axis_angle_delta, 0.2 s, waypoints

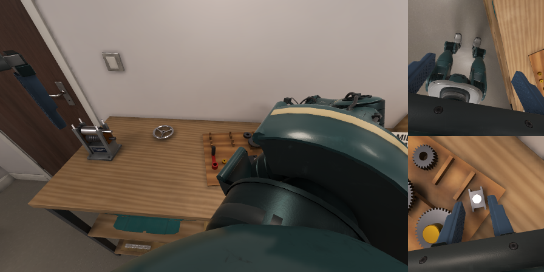R 141 -798 66, 50 -3 -86, -5 -100 0, 34. L 351 -32 445, 0 0 -100, 0 -100 0, 110. Base. Head -54 41. Camera 78 -68 571, 44 -61 -66, -81 -58 0

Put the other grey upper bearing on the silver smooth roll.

right position: -0.2 0.0 -0.5; rotation: 0.84 -0.12 -0.52 0.3
left position: 0.0 0.0 0.0
base: 0.0 0.0 0.0
head: 0.7 -0.5
